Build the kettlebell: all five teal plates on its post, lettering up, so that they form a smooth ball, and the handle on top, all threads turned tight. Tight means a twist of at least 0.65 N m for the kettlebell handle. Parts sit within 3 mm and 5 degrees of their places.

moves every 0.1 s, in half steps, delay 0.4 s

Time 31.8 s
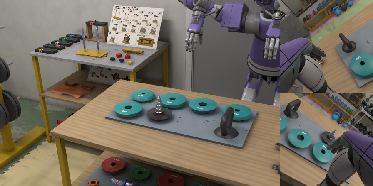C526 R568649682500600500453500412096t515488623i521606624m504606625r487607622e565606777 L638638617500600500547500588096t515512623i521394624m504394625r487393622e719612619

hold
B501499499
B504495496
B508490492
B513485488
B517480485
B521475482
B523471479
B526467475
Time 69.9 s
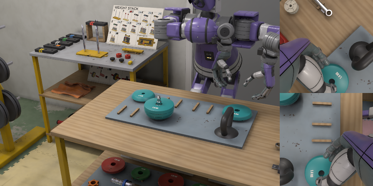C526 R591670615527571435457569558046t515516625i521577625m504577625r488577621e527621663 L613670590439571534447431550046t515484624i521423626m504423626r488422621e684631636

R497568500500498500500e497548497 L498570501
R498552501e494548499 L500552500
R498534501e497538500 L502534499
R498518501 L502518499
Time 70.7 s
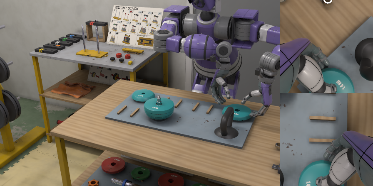C526 R591691615528571436456569558046t515516625i521577625m504577625r488577621e526635662 L612691591439571534447431549046t515484624i521423626m504423626r488422621e685636637

hold
R500500500
R497500500 L497500500
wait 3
R498512504t500504500i500498500m500497500r500498500 L503510497t500497500i500503500m500503500r500502500
R495524507t500506500i500495500m500495500r500496500 L506522495t500495500i500506500m500506500r500505500
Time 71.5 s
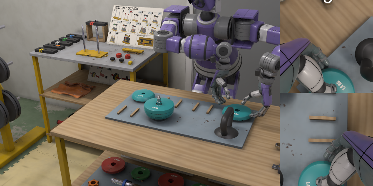C526 R591691615528571436456569558046t515516625i521577625m504577625r488577621e525636662 L612692591439571534447431549046t515484624i521423626m504423626r488422621e685636637

R495530507r500495500e493530504 L506530495t500495500i500506500
R497530503t500505500i500495500m500495500r500496500e500544503 L503532497t500496500i500505500m500505500r500505500
R498530501t500502499i500499500m500499500r500496500 L502530499t500499500i500501500m500501500r500504500
R502528499t500512497i500494499m500497499 L500528503t500494499i500504499m500503499
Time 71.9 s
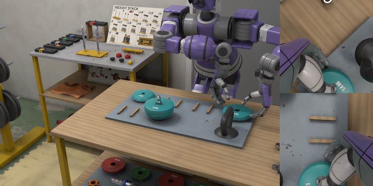C526 R590694616528571436456569557040t515519625i521575625m504575625r488576621e525637662 L613694590439571534447431549041t515481624i521425626m504426626r488424621e685637637

R508518491t500502500i500499500m500499500 L492516509t500499500i500501500m500501500
R514506486t500508498i500495499m500497499 L486506514t500497499i500503499m500502499
R516502482t501514496i499491498m500496499 L484500516t500492498i500505499m500503499
R514500483t500496501i500501500m500501501 L486500514t500500501i500499500m499500500
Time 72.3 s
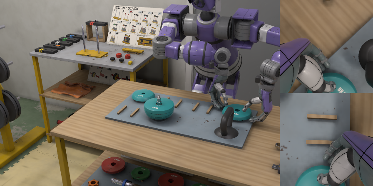C526 R590699616528571436456569558032t516524624i521571625m504571625r488571621e524643663 L613699590439571534447431549033t515478624i521430626m504430626r488430621e685638637

R511494488495500497500i500504501 L489494512504500505500t500502501m499501500
R508486491492500494500t499488503m500500502 L492488509508500506500
R506478492491500492500m499497502r500496500 L492480506509500508500r500505500
R505468493491502492500 L492470506508500506500t500501500m500508499
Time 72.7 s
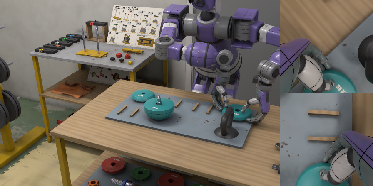C526 R592700614527572436456568558014t516537621i521563624m504569624r488571621e527644662 L611700592439572533446432550025t515472623i521434624m505429625r488429621e685638637

R506458495492502494500m499491499r500492499 L494460505507500505500m500510499r500509499
R502446496m500489498r501489498 L491446505504500505500m500513498r500511498
R490434498496500495500m500487497r501487498e481456503 L478436505504500505500m500515497r500512497
R472426497m500485496r502486497e470450507 L460430508m500515496r501513497e480478483
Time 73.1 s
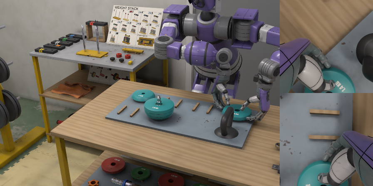C526 R592698613529570435457571556033t515525624i521569625m504577627r487577623e526643662 L611698592437569536448429547033t515475624i521431625m504423627r487423623e685638637

R445432496m500484495r502485497 L431434508m500516495r501514496
R421442495m500484495r502484496 L404442510m501516495r502514496
R404458497m500485495r502485496 L388460512m501516496r502514496
R400466495m500485495r501485495 L382470512r502514496
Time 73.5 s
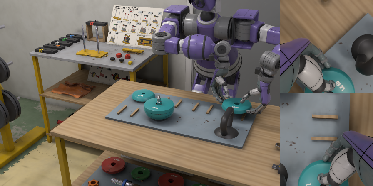C526 R590687613530568433458573555033t515524624i521569625m504577628r486577623e524638662 L609687592436567537450427546033t515476624i521431625m504424627r486425623e685636637

R400474495m500485496r501485495 L381476513m500515496
R398474496r501485496 L379476514r501513496e408484454
R401474496m501486496 L381476513e410478463
R400474495r502486496 L379476514m499514496r501513496
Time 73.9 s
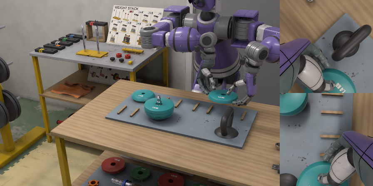C526 R572678614530568433458572555031t515524624i521569625m504572625r487573622e510632668 L592678592436568537449427546031t515476624i521431625m505429625r488428622e675633629

R398474493 L379476514
R401476494 L381478516
R400474495m500488497 L377476514
R402478495 L378480516m500513497
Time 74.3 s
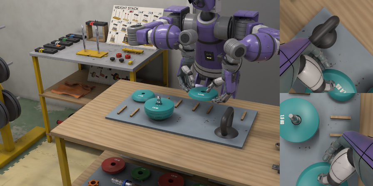C526 R550674615530568434458572555030t515524624i521569625m504569625r487570622e495631678 L570674592436568537449427546030t515476624i521431625m505430625r488429622e658630621

R402484495m499488497 L382486517
R411490496 L389492517r500512496e394492507
R428496495m499489497r500487496e478500533 L406498515e409492513
R445500493e486502524 L422502515m500511497
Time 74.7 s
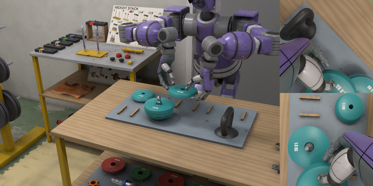C526 R528671615530568434458572555029t515524624i521569625m505569625r488570621e483631690 L548671593436568537449427546030t515476624i521431625m504431625r488430621e638628616

R467500491r501488496e492502515 L445502515m500511498r501511497
R484500493e497504505 L460500515r501510497
R498496491e500502500 L476496515m501510498
Rm500490498e502494499 L483492514
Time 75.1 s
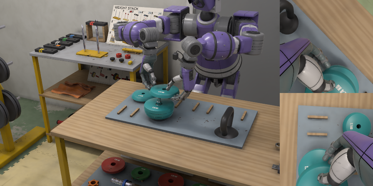C526 R508671616530568434458572555029t515524624i521569625m504568625r487569621e477632699 L529671593437568537449427546029t515476624i521431625m504432625r487431621e617627617

hold
hold
R514492491r502489497 L489496515
R515502493m501491498 L490504516m500510497r501510497
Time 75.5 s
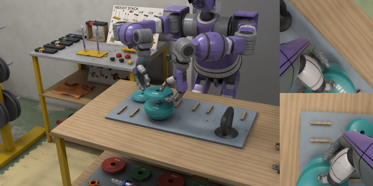C526 R503672616530568433458572555029t515524624i521569625m504568625r487569621e475632702 L524672593436568537449427546029t515476624i521431625m504432625r487431622e610627619

R516512494 L491516518
R513526494 L491528518
R512530493 L490532516m500509498r501510496
R512526493 L490526513r501509496
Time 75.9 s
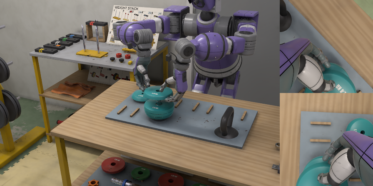C526 R503673616530568433458572555029t515524624i521569625m504569625r487570622e475632702 L524672593436568537449427546029t515476624i521431625m504432625r487431622e610627619

R512516493r500488496 L490518513
R511510491 L490512513m500509498
R511510491m499491497 L489512515
R511510491 L489512515
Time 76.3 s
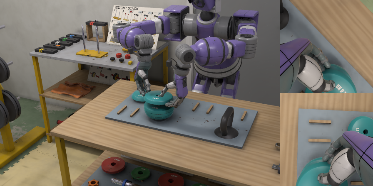C526 R504680617530568433458572555029t515524624i521569625m505569625r488570622e475635703 L524679594436568537449427546030t515476624i521431625m504431625r488430622e611630618

R512506493 L489510515r501510497
R512500493m500491498 L489504515
hold
Rm500493499
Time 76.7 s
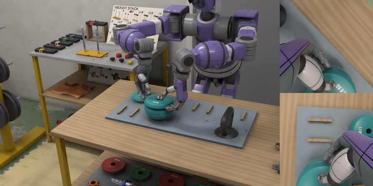C526 R504684617530568433458572555029t515524624i521569625m504569625r487570622e475637703 L524683594436568537449427546030t515476624i521431625m504431625r488430621e612633618

Rm500494499r501491497 Lm500507499
R511496491t500497500i500503500m500498499r501495498 L489498515t500503500i500497500m499504499r500505498
R507496496t500492500i500508500m500504500r501498499 L494496508t500508500i500492500m499497500r500501499
R501494502m499506500r501500499 L498496504m499495500r500499499
R496496508m499507501r501502499 L505498496m500495500r501498499
R492496512m499507501r501503499 L509498492m500495500r501497499
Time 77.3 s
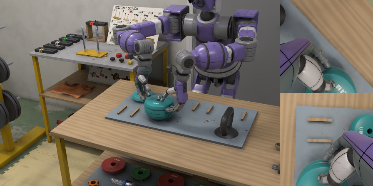C526 R504685617530568433458572555029t515524624i521569625m504567624r487568621e475638703 L524685594436568537449427546029t515476624i521430625m504432625r488431621e611634618

R489494515m500507501r500505500 L511496488m500494501r500496500
R489492512m501503500r499507502 L509492490r499495501
R492476512m501501500 L504476499r499496501
R494458515 L496458514499500498500
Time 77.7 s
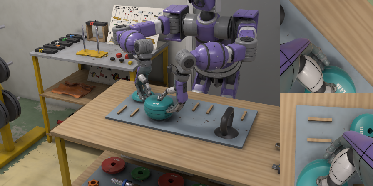C526 R503684617531567432459573554042t515517624i521576625m503572624r488570620e474638704 L524684594436567538450426546042t515483624i521423625m504429624r488428621e612634618

R491438530500502500500 L486436533e495458504
R486430546501502502500 L478428552499502498500
R480444566503502503500 L469442575499502498500
R474470581504502502500 L463470590497504497500
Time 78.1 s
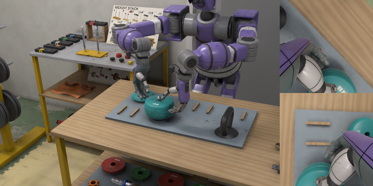C526 R501682620531567432459574554046t515516624i521577625m504578625r488577622e473637707 L526682592435566538450426545046t515484624i521423625m504423625r487423621e613633618

R470500590504502502500 L460500596497504497500
R472522588504502502500 L459520594497504497500
R474534584504502502500 L460534593
R474538584504502502500 L463540593499502498500e459506513
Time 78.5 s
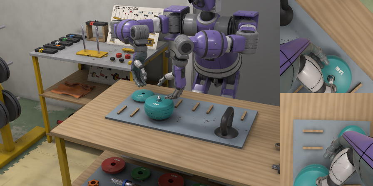C526 R499670629529567432459573555046t515516624i521577625m504578625r488578622e470632715 L522670602436567537450427547046t515484624i521423625m504423625r487423621e611626619

R474548581504502502500 L463550590499502498500
R477558576 L467556582497504497500
R481566562501502502500 L472562567
R484566552501502502500 L478564555499502498500
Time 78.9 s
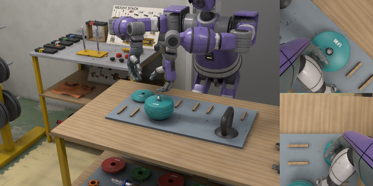C526 R493672647527569433459571557046t515516624i521577625m504578625r488578622e467633732 L514672622438570537450429549046t515484624i521423625m504423625r487423621e605626621

R490548532503502500500 L487550534
R493534519 L494536521
R498518507 L496516508
hold
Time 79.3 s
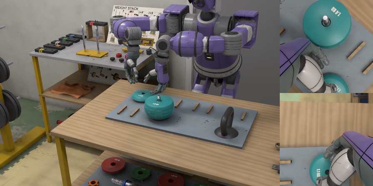C526 R488684663525570434459570559046t515516624i521577625m504578625r488578622e468636750 L507684639440571537449431551046t515484624i521423625m504423625r487423621e596630624

L500500500
hold
R498500501t500503500i500498500m500498500r500497500 L502502499t500497500i500502500m500503500r500502500
R497510503t500506500i500496500m500495500r500495500 L503510495t500495500i500505500m500505500r500504500
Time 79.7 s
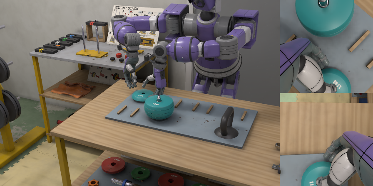C526 R486692667525571434460569560046t515516624i521577625m504578625r488578622e469637755 L505692644441571537449431552046t515484624i521423625m504423625r487423621e593634625

R495522507i500496500r500495500 L506522492t500495500r500504500e503504497
R497530505t500505500i500496500m500496500r500495500 L505530493t500496500i500505500m500505500r500504500
R497532503i500496500m500496500 L503530497t500496500i500504500r500504500
R498530501t500507499m500498500 L502530499t500493499i500504500
R502526499t500501500i500499500m500499500 L500528503t500499500i500501500r500501500
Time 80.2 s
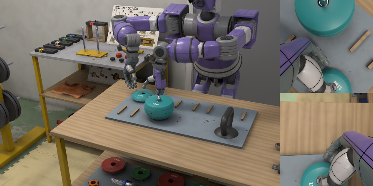C526 R486694668525571434460569560037t515521624i521573625m504573625r488573622e469638756 L505694643441571537449431552038t515480624i521427625m504427625r487426621e594635625

R506516492t500505499i500498500m500499500 L492518509t500495499i500503499m500502499r500501500
R513506484t500498500i500499500 L487506516t500502500i500499500m501500500
R517502480 L487502519i500499500
R516502479 L489500512
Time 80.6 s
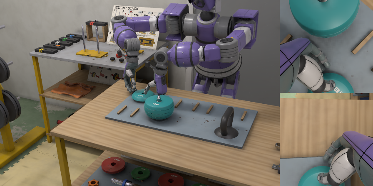C526 R486699668525571434460569560029t515526624i521570625m504570625r488570622e469639756 L506699643441571537449431552028t515474624i521431625m504430625r487430621e594637625

R508496488496500498500m499498501 L492494509504500505500t500501501
R506488492491500495500 L494486508506500508500m499500501r500501501
R505478493489500493500i500501500r500497499 L494476505508500506500
R505468493491500492500m500494499r500495499 L495468504508500506500m499504500r501505500
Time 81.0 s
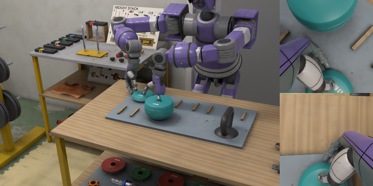C526 R488700666524572435459568561029t515525624i521569625m504570625r488571622e468640753 L504700645441572537449432552029t515475624i521431625m505431625r487429621e592638626

R505460491m500492498 L497458500m500507499r501507499
R507450486495500497500m500491498r501492498 L501450494504500505500m500509498r501509498
R514438473m500490498r501491498e495484475 L506438482m500510498r501510498e516466492
R517430458496500498500m500489497r501490498e491482458 L510430468m500511497r501512497e521462491
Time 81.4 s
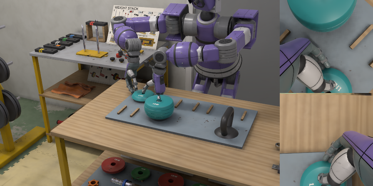C526 R488698666526569433461571558032t515525624i521569625m504575627r487575623e469639754 L504697646439569539451429550033t515476625i521431625m504424627r487424623e593638626

R524422438m500488497r501489497 L516422450503500503500m500511497r502512497e527464488
R530424426r501489497 L520424439m500511497r502512496e529468489
R534428412m500488497r501489497 L524428426m500511497r501512496e532470489
R537436404r501489497 L526436419m500511497r501512496e531476490
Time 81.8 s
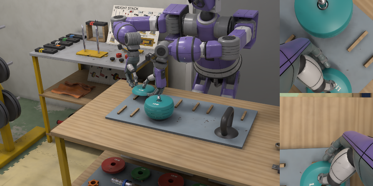C526 R489688663527568431462573557032t515524624i521570625m504574626r487574623e468637753 L505688642438568540452427549033t515476625i521431625m504425627r487425623e595634624

R541450399 L529452413r501512497e526482491
R542462395m501489497r501490497 L528462412m500510497
R542480395r501489496 L528480412r501512497
R542492397 L526494416
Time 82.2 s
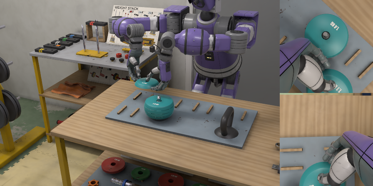C526 R494674649527568432462573557031t515524624i521570625m504571626r487572622e467634738 L510674627438568540452427549031t515476625i521431625m504429625r487428622e602627622

R538504414m500490497 L521508431
R531508430r501490497 L515510446
R523508450 L507508468
R517504465m500491498 L503506482m499509498
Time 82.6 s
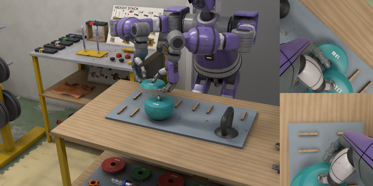C526 R500669629527568432462572557030t515524624i521570625m504569625r488570622e470631716 L518669607438568540452427549030t515476625i521431625m504431625r487430622e607625620

R515498480
R511494488
hold
Lr502511497
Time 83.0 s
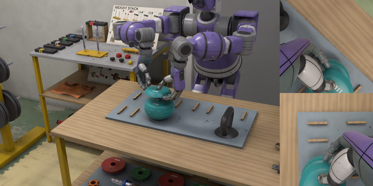C526 R504672617526568432462572557030t515524624i521570625m504569625r488570621e475632703 L522671596438568540452427549030t515476625i521431625m504431625r487430622e608627619

R508494494m499492498 L491496510
R509504495 L492504512m500508499
R509514495 L492516515
R509518495 L492520515
R508514494 L490516513
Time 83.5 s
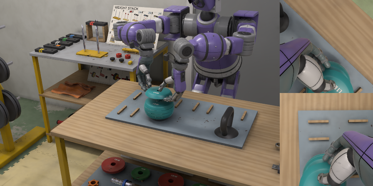C526 R505672616526568432462572557030t515524624i521570625m504569625r488570621e476632701 L522672594438568540452427549030t515476625i521431625m504431625r487430622e608628619

R508512494 L491514510m500508498r501511496
R508512494 L491514510
R508512494 L492514512
R508510494 L492512512m500507498
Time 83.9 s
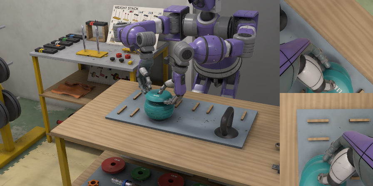C526 R505676616526568432461572557030t515524624i521570625m504569625r487570621e476634702 L522676595438568540452427549030t515476625i521431625m504431625r488430622e609630619

R508504494m500492499 L492506512
R509500492m500493499r501490498
R509498492r501491498 L489498512m500506499
Rm500495499 Lm500505499
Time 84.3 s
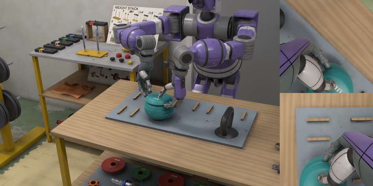C526 R505680616526568431461573557030t515524624i521570625m504569625r487570621e475636702 L523680595438568540452427549030t515476625i521431625m504431625r488430622e609632619

Rt500496500i500503500m500499499r501496499 L491498510t500502500i500498501m500502500r501506498
R506496498t500491500i500509500m500506500r501502499 L495498507t500508499i500492500m499495500r501502499
R501496504t500486500i500514500m500512500r501505500 L500496500t500510499i500491500m499492500r501500499
R493496511t500483500i500516500m500520500r501513501 L506496492t500507500m499490500r501498499
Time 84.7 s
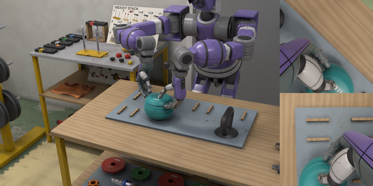C526 R505681616526568432462573557029t515524624i521570625m504567625r488568621e475636702 L523681595438568540452427549029t515476625i521431625m504432625r488431621e609633619

R488496517t500483500i500516500m500522501r500523500 L513494487m500490501r501496499
R486486517503494500500m500518500r499520500 L514486486m500493501r499492501e509486498
R485474520504486502500m500508500 L517474486m501498501r499492501
R480452527508472506500m500502500 L531454484499496496500
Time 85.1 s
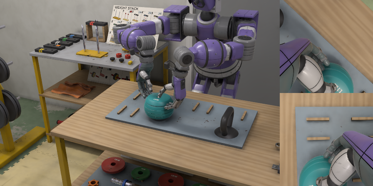C526 R505680617527567431462573556049t515514624i521581625m504574624r488573621e475636703 L523680595438567541453427549043t515484624i521423625m504428624r488429621e609633619

R475434536513460510500 L549442480498494494500
R472430541517450514500e496452517 L571446473496494493500m500501500
R470442543518448516500e497460513 L586466465497492490500
R470454543517444517500e496472517 L596486462497490487500
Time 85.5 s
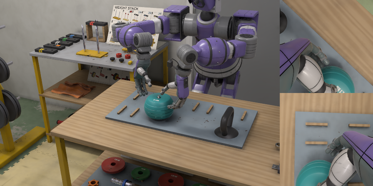C526 R502677621531568434458572555080t515499624i521594625m504595625r488594622e473635706 L526677592438567540452426548050t515485625i521421625m504420625r488422621e611631618

R472466544514444520500e495482519 L597500461497490487500
R473480546511444519500e493482526 L596504462497490487500
R474492547511444522500e491490530 L599508462498490486500
R474496547509444524500 L600508461498490486500
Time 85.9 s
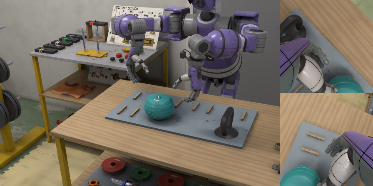C526 R497664630543579456433560543080t515499624i521594625m504595625r488595621e472627710 L541667585440572535445431547049t515485625i521421625m504421626r488421621e620625617

R476500546506446523500 L596512462498490486500
R476498546504446523500 L595512461497490487500e544496505
R474498547502444524500 L596516462498488486500
R476498546501448523500 L590520464500490487500
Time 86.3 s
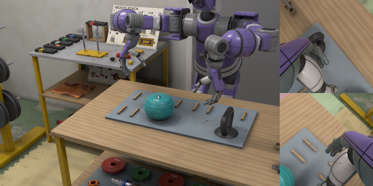C526 R491660641543588481413546516080t515499624i521594625m504595625r488595621e471624715 L562669577444578529435437544049t515485625i521421625m504421626r488421621e633624616

R480498542498454520500 L577524470498490488500
R486500530499466514500 L556520477498494491500
R491500520499480508500 L534514488501496494500
R495500509500490503500 L515508493
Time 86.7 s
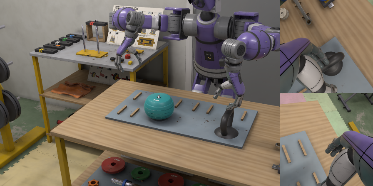C526 R486660651531595498407530481080t515499624i521594625m504595625r488595621e469624725 L582672569450583524427444539049t515485625i521421625m504421626r488421621e643624617

hold
R500500500500500500500 L500500500
hold
Li500499500
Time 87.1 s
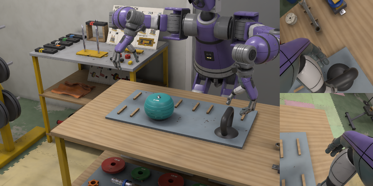C526 R483660657522597503411522461080t515499624i521594625m504595625r488595621e467626734 L592676565453586522422448536049t515485625i521421625m504421626r488421621e647626618

Lt516494501i500489500m500496501r500499501
Lt542472493i502467495m500482502r499490501
Lt552449477i504454485m500449493r498469498
Lt535434460i505452474m500442484r496450487
Lt502437455m500455480r496451478
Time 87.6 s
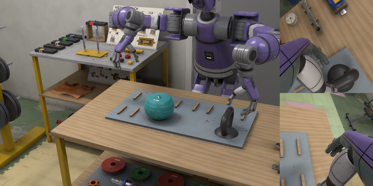C526 R483660657522597503411521460080t515499624i521594625m504595625r488595621e467626735 L592676565453586522422448536050t519484625i521418625m504420626r488420621e647626618

Lt486458469m500479486r497472483
Lt490483487i501495495m500489490r498486487
Lt494496499i500506505m500498497r499495495
Lt500502502i498529514m501517510r501507505
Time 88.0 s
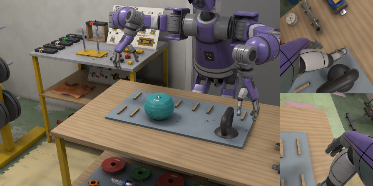C526 R483660657522597503411522460080t515499624i521594625m504595625r488595621e467626735 L592676565453586522422448536040t572416588i526362603m504359613r484370611e647626618

Lt502504504i497548510m501545514r503532515
Lt505505504i497546500m501554505r504552510
Lt504504502i499531492m500543494r503546499
Lr501528494
